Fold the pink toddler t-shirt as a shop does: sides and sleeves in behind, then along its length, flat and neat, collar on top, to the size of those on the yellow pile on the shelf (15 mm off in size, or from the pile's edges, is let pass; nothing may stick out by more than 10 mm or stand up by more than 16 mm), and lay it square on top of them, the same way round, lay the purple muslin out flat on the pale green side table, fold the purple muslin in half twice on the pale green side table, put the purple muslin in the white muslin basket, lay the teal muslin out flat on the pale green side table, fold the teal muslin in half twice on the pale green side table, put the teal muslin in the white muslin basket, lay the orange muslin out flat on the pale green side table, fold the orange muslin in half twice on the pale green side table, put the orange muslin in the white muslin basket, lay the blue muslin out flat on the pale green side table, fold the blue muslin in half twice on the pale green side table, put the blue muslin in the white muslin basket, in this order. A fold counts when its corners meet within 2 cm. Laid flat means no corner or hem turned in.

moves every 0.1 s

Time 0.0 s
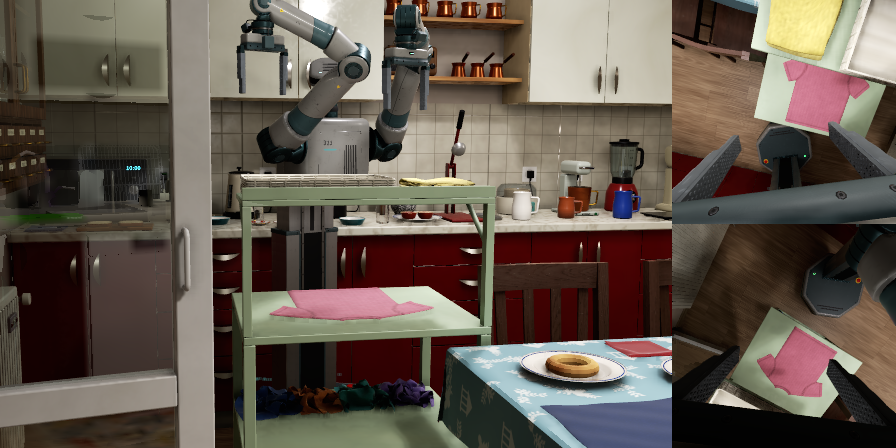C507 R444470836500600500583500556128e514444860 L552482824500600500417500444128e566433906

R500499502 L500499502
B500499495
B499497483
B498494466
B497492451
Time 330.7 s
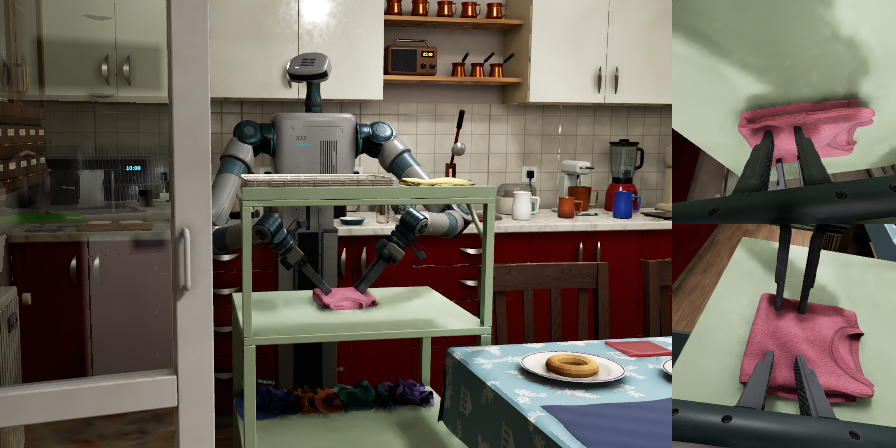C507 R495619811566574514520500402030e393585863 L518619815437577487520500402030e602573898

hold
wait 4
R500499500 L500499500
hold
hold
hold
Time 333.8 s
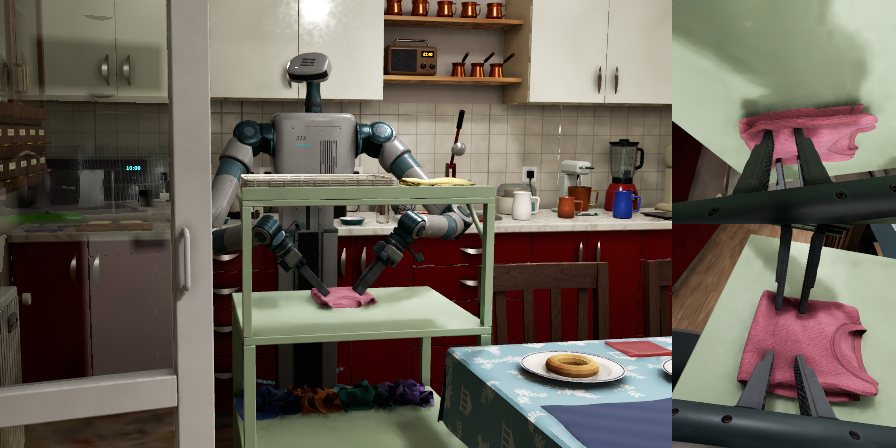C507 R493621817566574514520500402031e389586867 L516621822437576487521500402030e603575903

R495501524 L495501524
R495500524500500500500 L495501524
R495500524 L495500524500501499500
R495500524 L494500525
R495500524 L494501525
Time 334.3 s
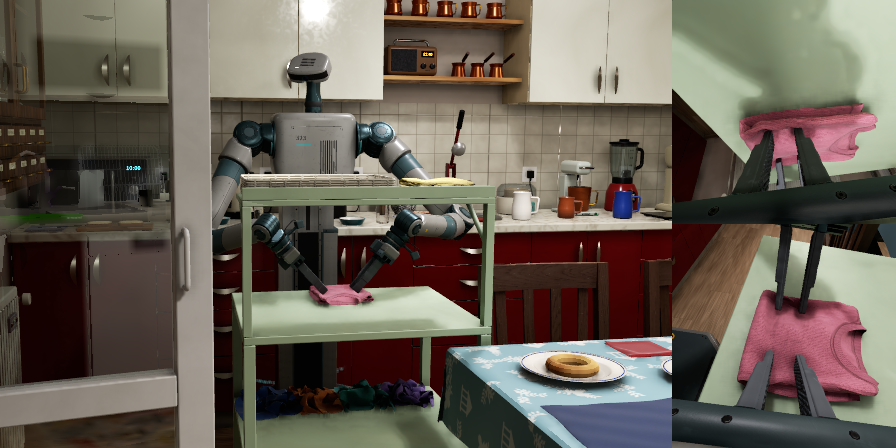C507 R492621826565574513520500402031e385588872 L515621831437577487520500402030e606576909

R495501525 L495501525
R495501525e492506515 L495501525
R495501525 L495501525
R495500524 L495500524
R494501524 L495500524
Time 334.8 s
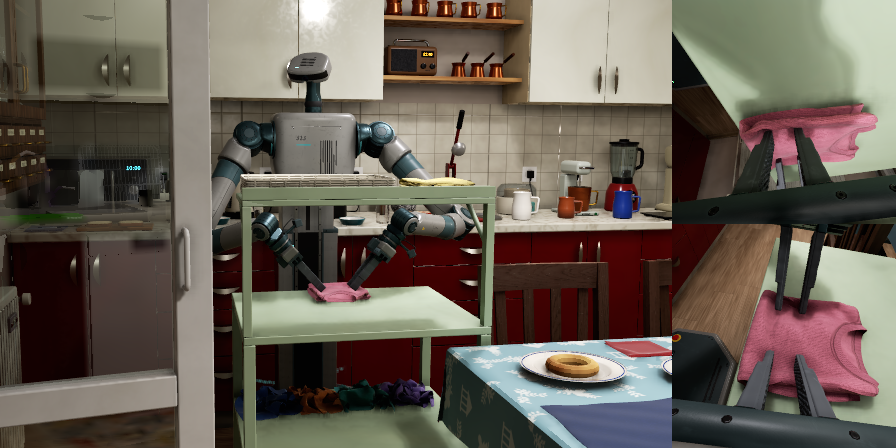C507 R490621835566574513520500402031e381590878 L513621840437577487520499402030e608578915

R495500524500500501500 L494500524
R495501523 L494500523
R496501518 L496501518
L498501511
hold
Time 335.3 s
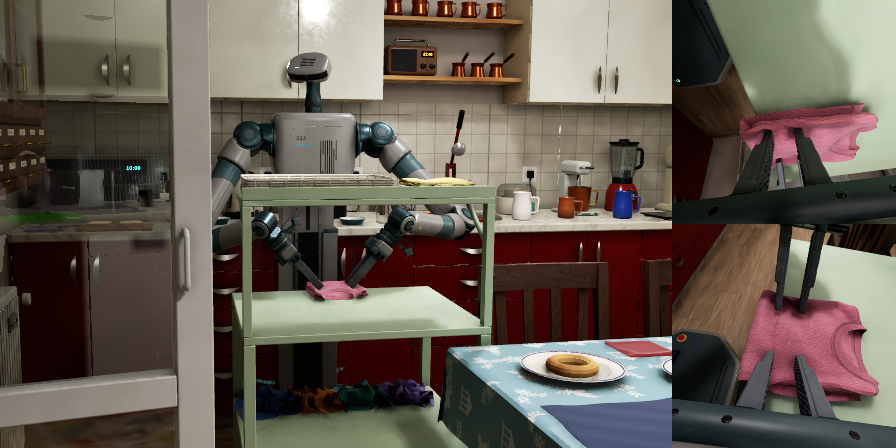C507 R488621843565575513520499402031e377591882 L511621848437577487520500402030e610578919

hold
hold
R496492502501500500532 L503492503500500500532
R493483502 L506483505
R490475502 L509475506
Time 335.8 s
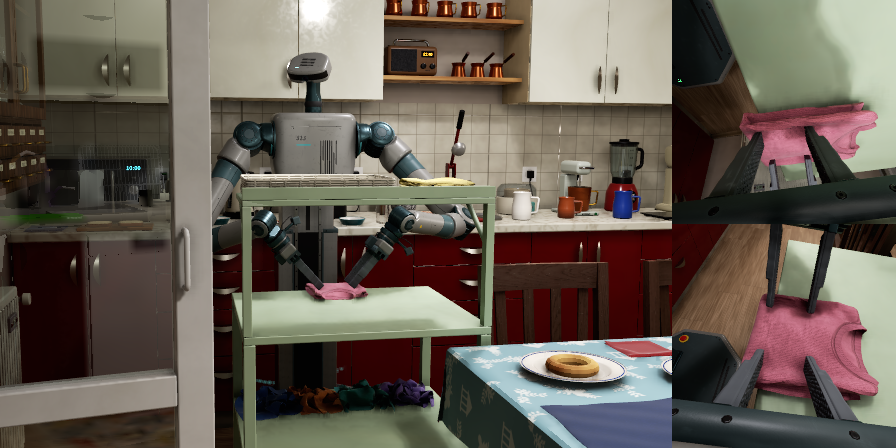C507 R487620843565575513520500402062e376590882 L512620848437577487520500402062e611578920

R489473502499500499500 L509473507
R488479505494500498500 L508479509494500498500
R488487508487500496500 L507487512488500497500
R488493511482500495500 L505493515482500495500e514497528
R488495513480500494500 L505495517480499495500
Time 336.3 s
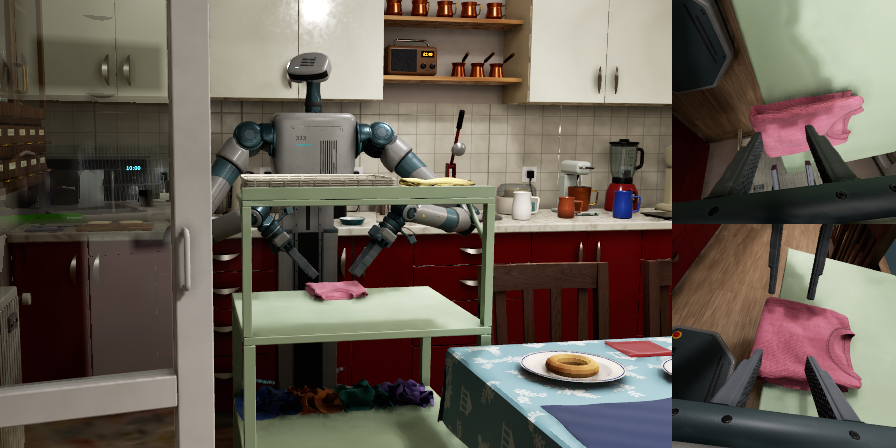C507 R483612845567574505520489403063e369588885 L515612852440577479520489403062e616574925

R489496514479499494500 L504496517479500495500
R489496513479499494500 L505496516479499495500
R489496512479499494500 L505496516478500495500
R489496512479500494500 L505496516479500494500
R488496513479500494500 L505496517479500494500
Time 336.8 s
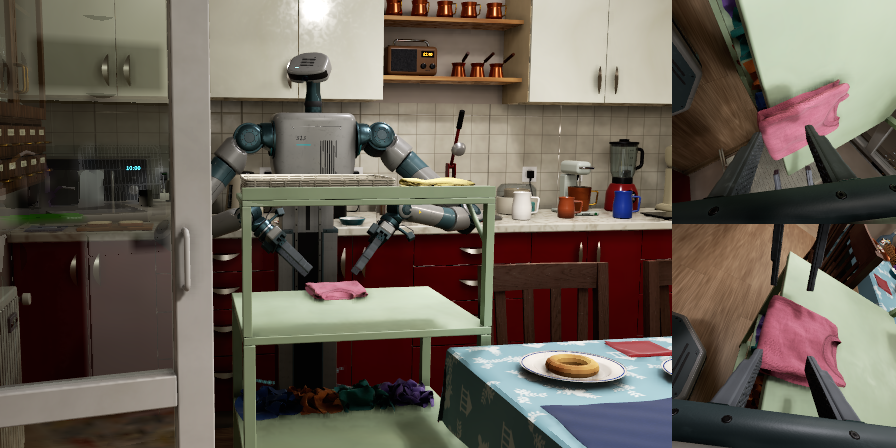C507 R478611850573567485519460410063e358587901 L517611858445572457519460410062e619575940

R489496513480500495500 L504496515480499495500
R492496509485500496500 L503497511485499496500
hold
R499499502 L501498502
L500499501499500500500
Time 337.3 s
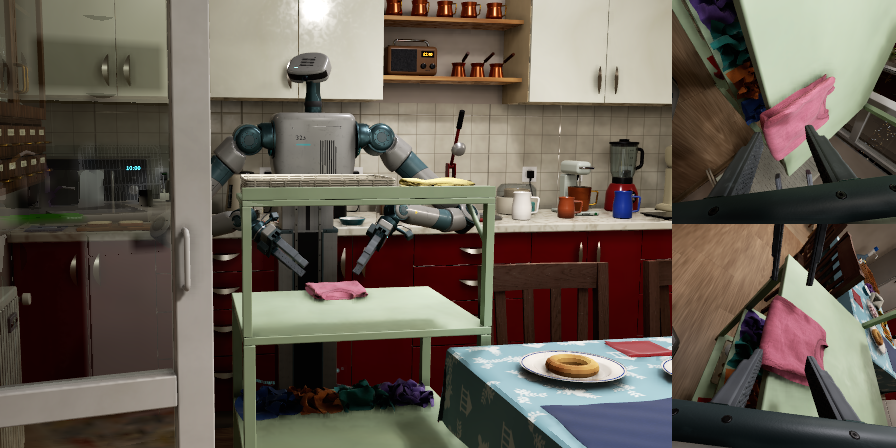C507 R476610853576559473516443420063e352586913 L519610862449565443517443420062e619577952

hold
hold
hold
hold
R498503504493499498500 L500504504493500498500
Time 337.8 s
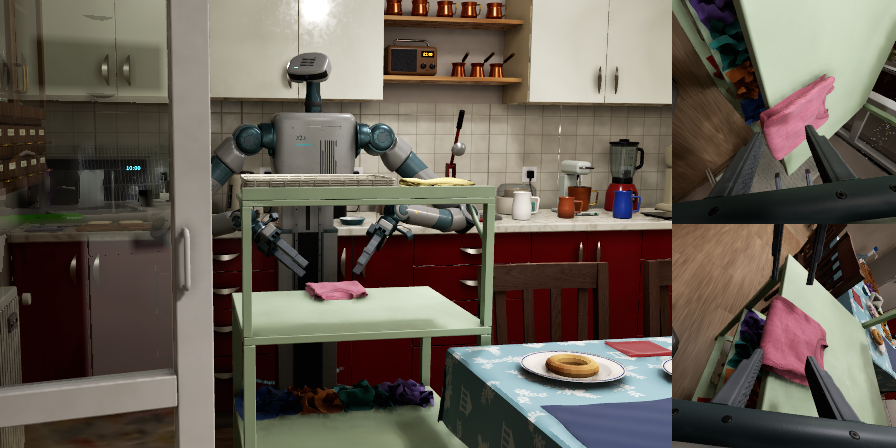C507 R476610853576559473516443420063e352586913 L519610862449565443517443420062e619577952

R496507507487499497500 L500508507486499497500e494506531
R494510511481498495500 L500511512481499495500e489509546
R494510512479498494500 L500510514479499495500
R494511512478498494500 L500510513478499495500
R494511511478498494500e493494539 L500511512478499494500
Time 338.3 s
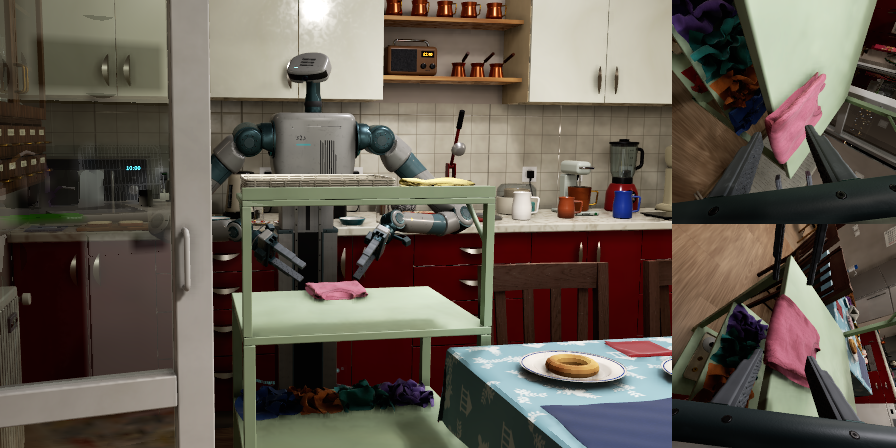C507 R474614856580547463514425435063e347583926 L519614866453553429514425435062e615580968

R494511512478498494500e495495536 L501512512478498494500
R494511511478499494500e496495530 L500512512478498494500
R497512507478499494500e499498518 L498513508478499495500
R501513502478500495500 L496513502478499495500
R504514497478500495500 L494513497478500495500
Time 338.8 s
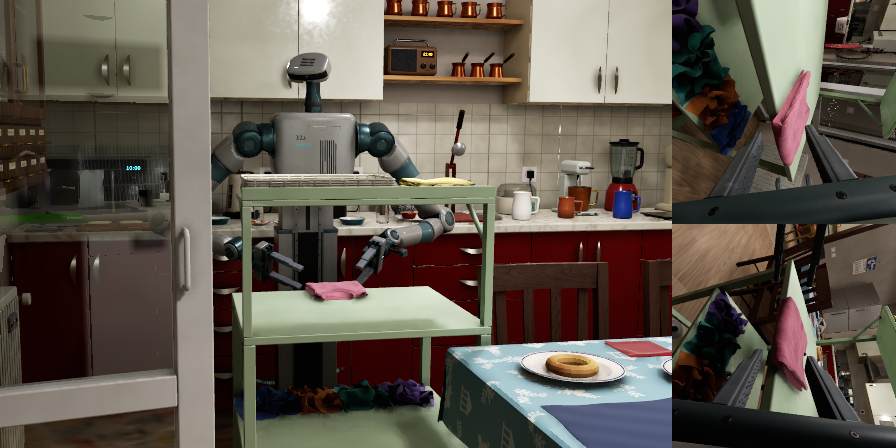C507 R472619860585527454508408461063e346582936 L518619869457532415508408461062e600585991

R506513495480501496500 L493513494480500495500
R508509494485500497500 L493511493486500497500
R511505494 L494507490492499498500
R513502492 L494503489
R515501492 L495501487
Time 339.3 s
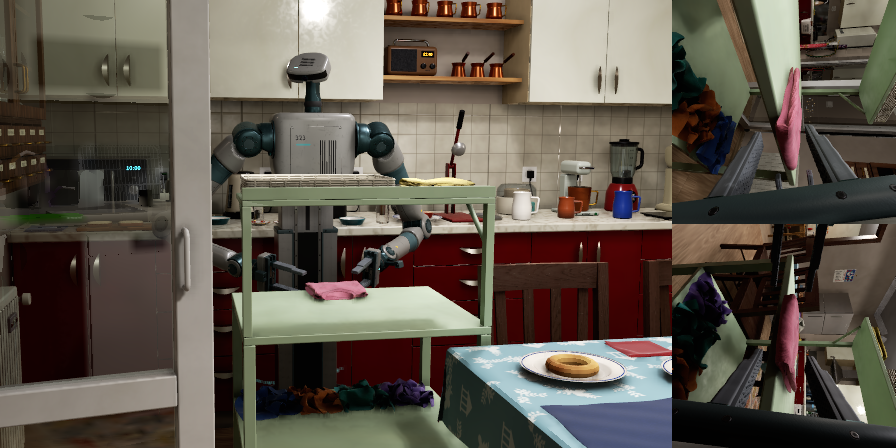C507 R476622857585514450504402480063e350585932 L516623865458517411504402480062e581593999

R515501491 L494501487
R515501492 L494501487
R514501491 L494500487
R513500492 L494500488
R510500494 L496500491
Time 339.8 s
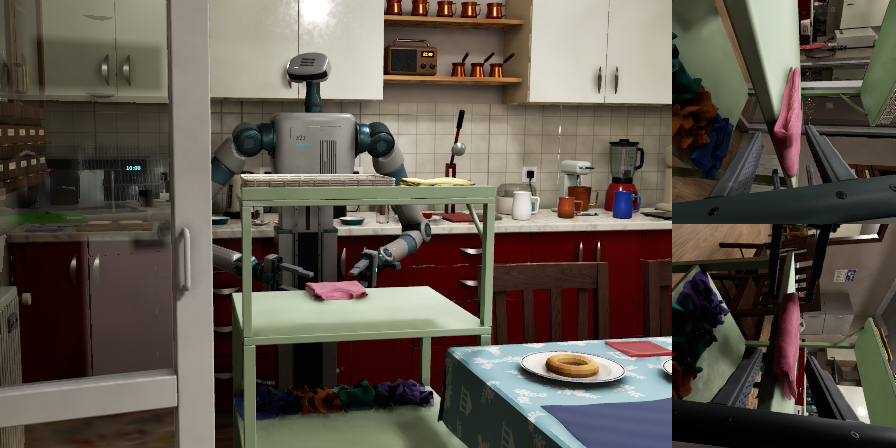C507 R482623853585514450504402480063e355590930 L513623860459517411504402480062e580596994

hold
hold
hold
hold
R500499501500500500460 L500499500500500500460
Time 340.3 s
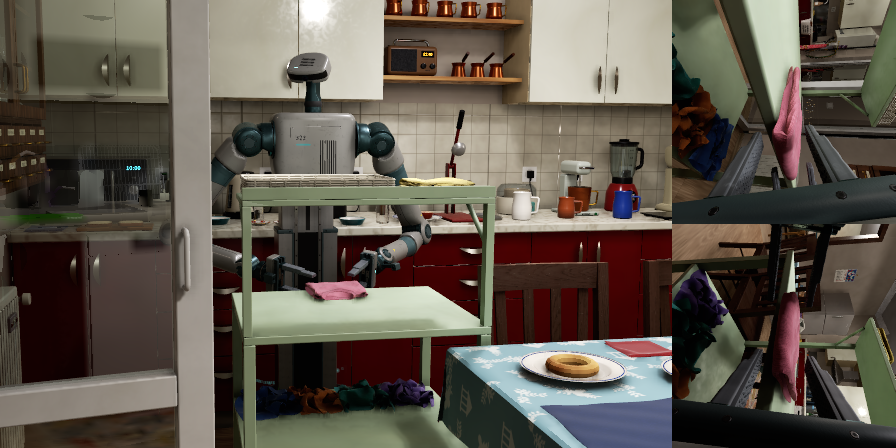C507 R483623853585514450505402480063e356591930 L512623859459517411504402479057e580597992

R500499501500500500460 L500499500500500500460
R500499501500500500460 L500499500500500500460
R500499501500500500473 L500499501500500500490
L500499501500500500495
L500499501500500500494
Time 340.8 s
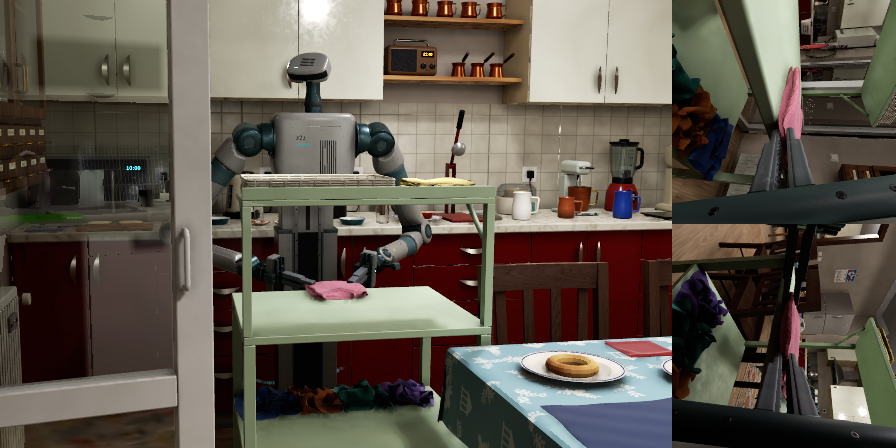C507 R483623853585515450505402479007e356591930 L512623858459517411504402479008e581597992

hold
hold
hold
hold
hold
hold
L500500501
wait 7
R500489498504500501500 L501488497503500501500
R501478495507500501500e506504512 L502477494507500502500e541490470
R502468492510500502500e510507516 L503467492510501503500e555485457
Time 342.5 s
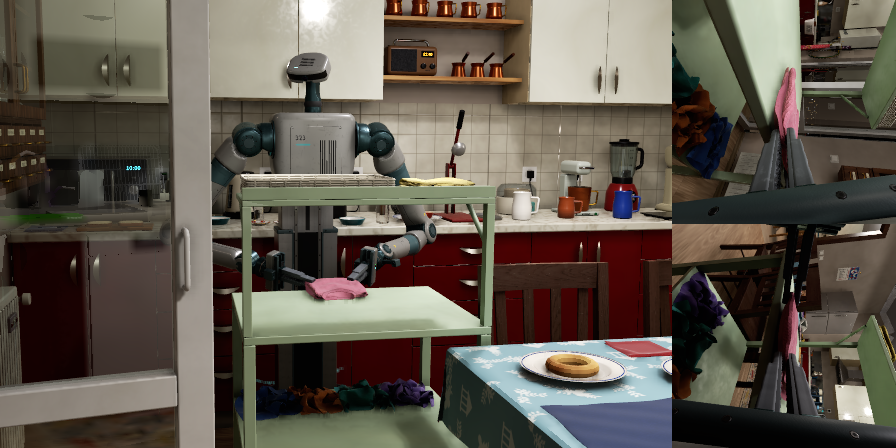C507 R483619851585518450505403475007e356591931 L513619857458520411505403475008e585596989

R503465491511500502500e515510515 L503465492512501503500e554484452
R503466489511501502500e516511507 L504467490511501503500e545485452
R503468486510501502500e517512498 L503469487510500502500
R503470484509501501500e517512489 L504471485509500502500
R503471483508500501500e516511483 L504471483509500502500
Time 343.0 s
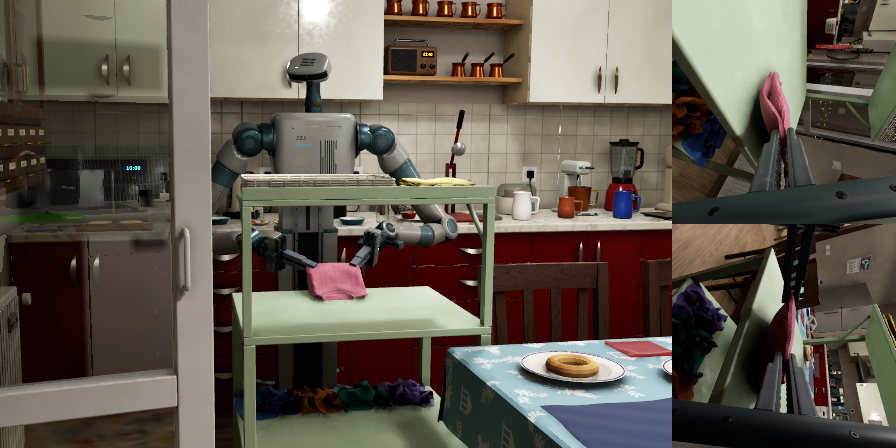C507 R484606846584527453508408461007e363595933 L514606852458531415509408462008e602591970

R504472483508500502500e516510478 L504471483509501502500
R504471483508500502500e516509473 L504471483509501502500
R504471483509500502500e516507468 L504471484508501502500
R504472483509500502500 L504471484508500501500
R504471483509500502500 L504471484508500501500
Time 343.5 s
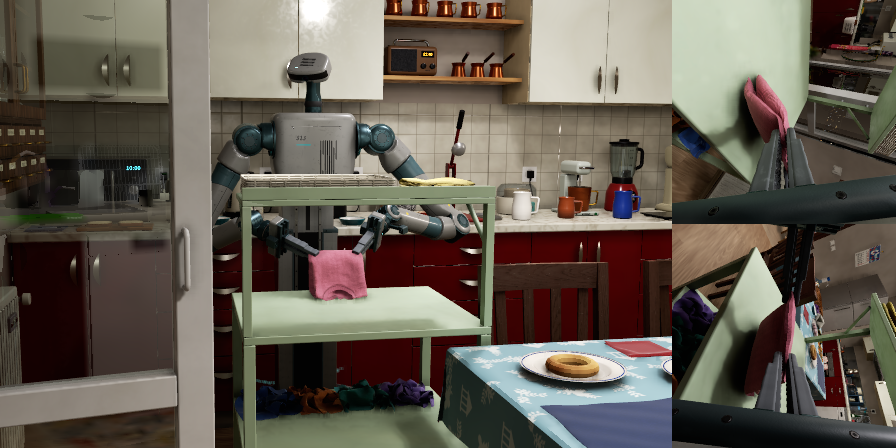C507 R486595839583535457510414450007e369599922 L516595845456540420511414451008e610586952

R504471483508500502500 L505471483508500501500
R506471481508500501500 L506471481508501502500
R507471479507500501500 L507471480507501502500
R508470478506500501500 L508470478507500501500e512478456
R508470477506500501500 L508470478506500501500e511476458
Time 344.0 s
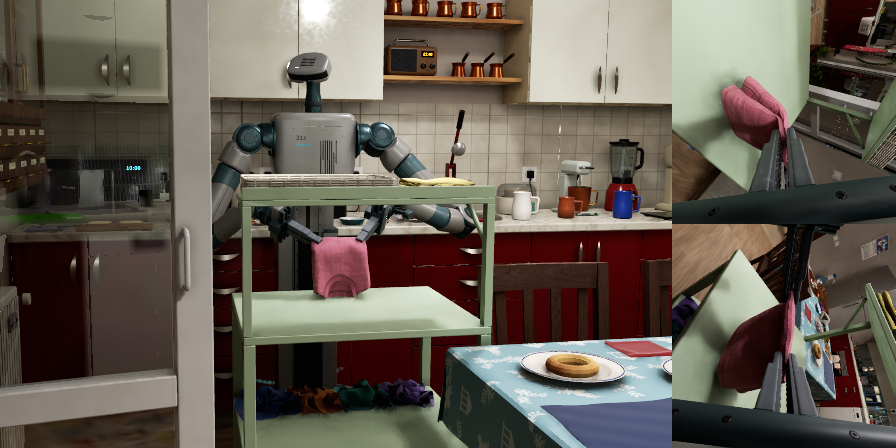C507 R489584830583540461512419442007e375599905 L519584836455548424512420442008e615579935

R508470477506500502500 L509469477506500501500
R508470477506500501500 L509470477506500501500
R509469478506500501500 L509470477506500501500
R508471479506500501500 L508471479506500501500
R505479485 L505478485
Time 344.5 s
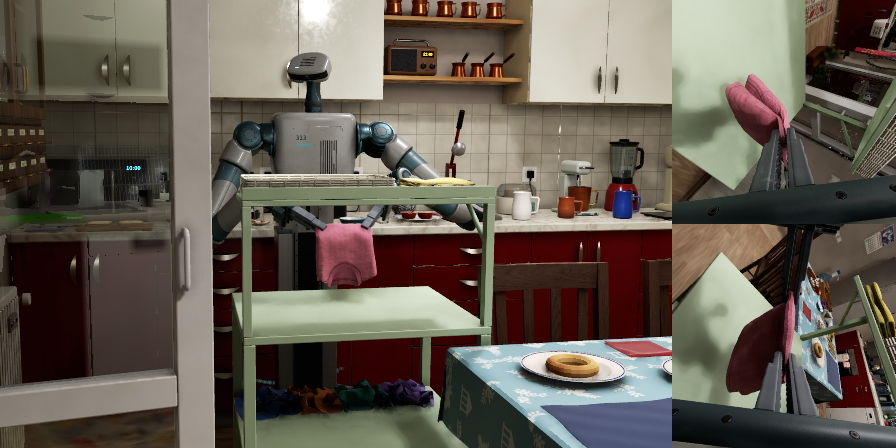C507 R492572821582545464513425435007e382595886 L522572827454553429513425435008e618570920

R502488492 L503487492
hold
hold
hold
hold
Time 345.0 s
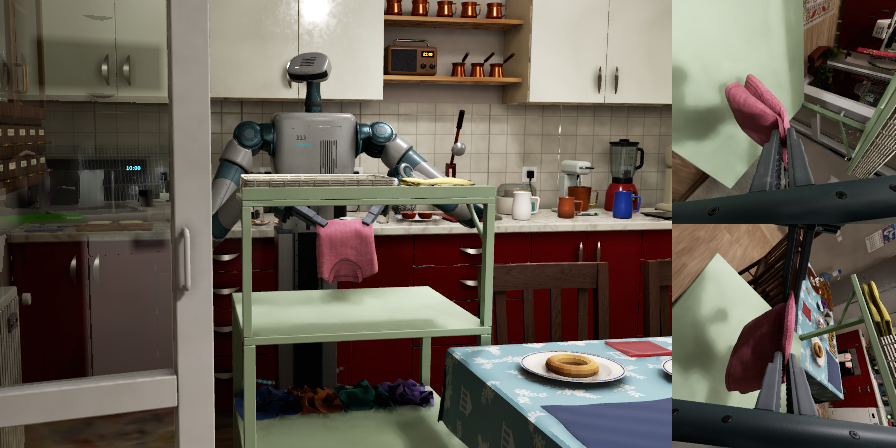C507 R493570819582545465513425435007e384593881 L523570826454554429513426435008e618567917

R500499501 L500499501
R500494501e502495498 L499494501e501493499
R500487501e502488498 L499487501e501486499
R499478501e501479498 L499478501e501478499
R499471501e501473496 L500471501e500473498
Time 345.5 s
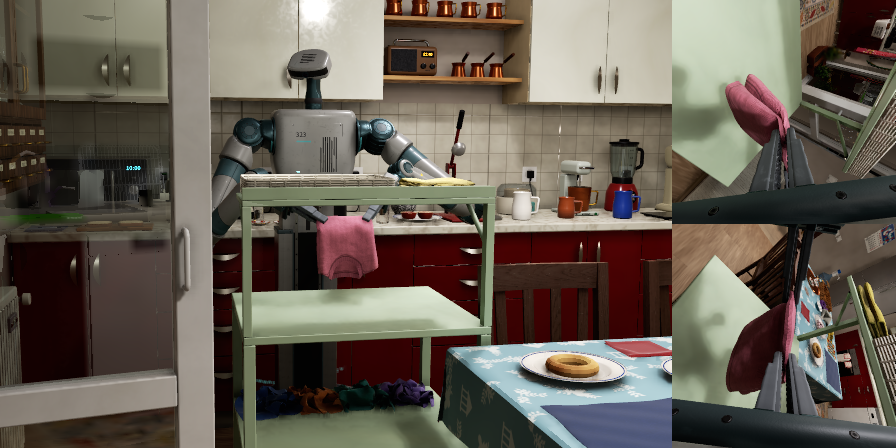C507 R493566819582545465513426435007e384591881 L523566825454554429514425435008e619564916

R499467501e501470495 L500467501e500471497
R500466501e502470495 L500466501e500470497
R500469501e502471497 L499468501e500471498
R500470501e501471498 L499470501e500472499
R499472501e501472499 L499472501e500472500
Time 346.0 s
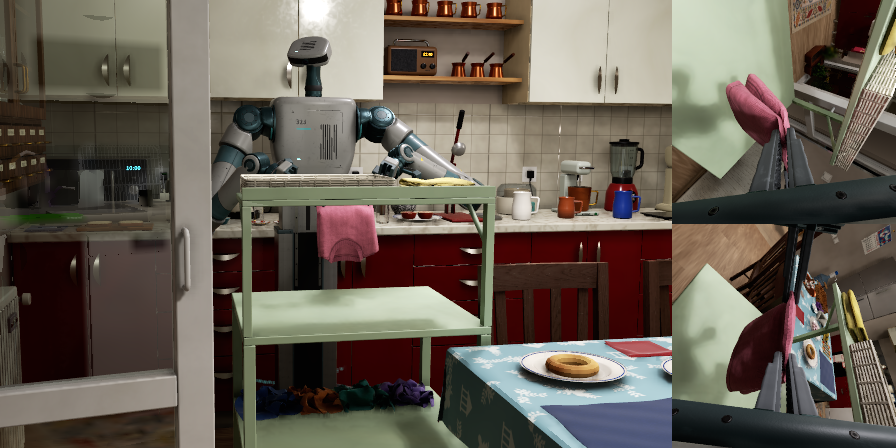C507 R493554819582545465513426435007e384579880 L523553825454554429514426435008e619552915

R499472501e500472499 L499472501e500473500
R499472502e501472499 L500472501e500472500
R499472501e501472499 L500472501e500472500
R499472501e501472499 L500472501e500472500
R500472501e501472499 L499472501e500473500
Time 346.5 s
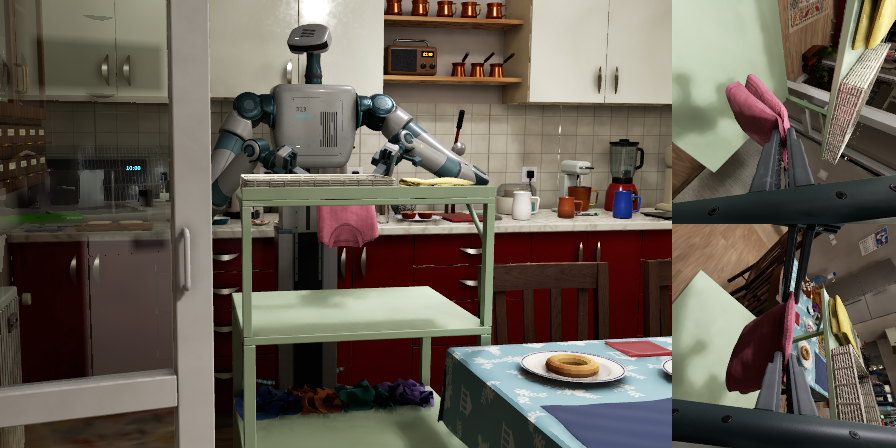C507 R493542819582545465513426435007e384568880 L523542825454554429514426435008e619541916

R500475501e501473501 L499474502e500474502
R500480502e500477504 L499480502e499478504
Re500485503
R499495502
hold
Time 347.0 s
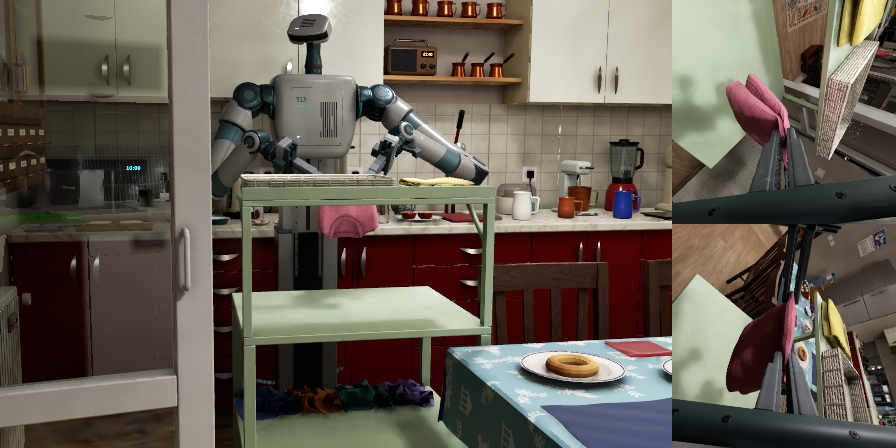C507 R493537820582545465513425435007e384560881 L523537826454554429513425435008e619533917

hold
hold
R500496500 L501496500
R505485498 L505485498
R511472495 L511473495
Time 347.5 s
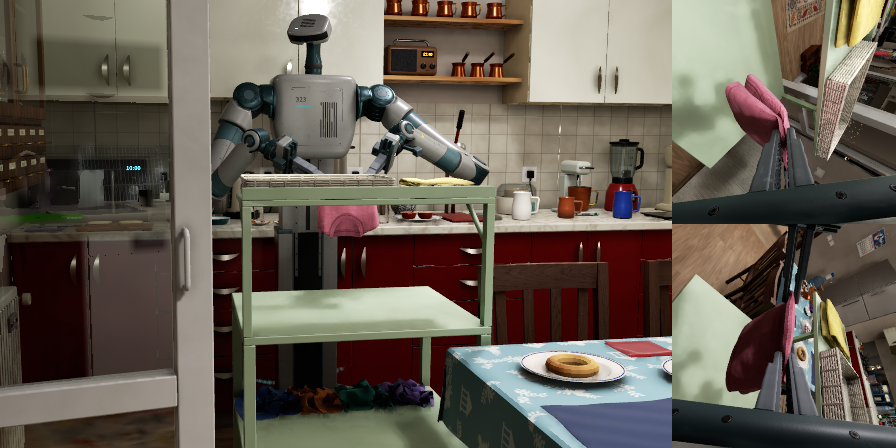C507 R494535819582545465513425435007e384560880 L524535825454554429514426435008e619533916

R516462492 L515463492
R517458490 L517458490
R517457490501499501500e529479457 L518457490
R517457491 L517456490
R517456491 L517456491e512467488
